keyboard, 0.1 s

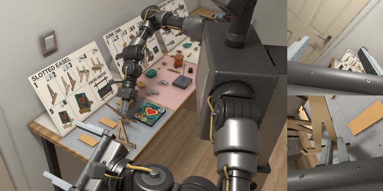R -69 867 993, -18 75 -64, -55 46 70, 11. L -149 464 412, -86 7 50, 43 -43 79, 110. Base. Camera 1791, 2 61 80, 100 -3 0

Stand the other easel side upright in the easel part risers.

R> d2 r1 s2 k1 q2 j4 x11
